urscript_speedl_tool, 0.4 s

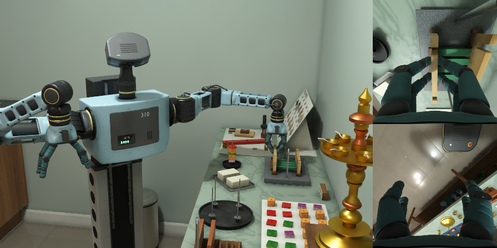R -359 481 1158, 0 100 0, 85 0 53, 112, tips 19 -66 131, 19 66 131, -19 66 131, -19 -66 131. L 407 672 1829, 0 100 0, 98 0 -19, 5, tips 19 10 130, 19 -11 130, -19 -11 131, -19 10 130. Base. Camera 776, 0 29 96, 100 0 0

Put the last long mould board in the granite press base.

speedl(in_tool([0.000, 0.000, 0.000, 0.00, 0.00, 0.00]), a=5) # right
rq_move(0) # right
set_thumb([0.000, 0.000, 0.000]) # right
set_index([0.000, 0.000, 0.000]) # right
set_middle([0.000, 0.000, 0.000]) # right
set_ring([0.000, 0.000, 0.000]) # right
speedl(in_tool([0.001, -0.002, 0.017, 0.00, 0.00, 0.00]), a=5) # left
rq_move(255) # left
set_thumb([0.000, 0.000, 0.000]) # left
set_index([0.000, 0.000, 0.000]) # left
set_middle([0.000, 0.000, 0.000]) # left
set_ring([0.000, 0.000, 0.000]) # left
set_base([0.000, 0.000, 0.000])
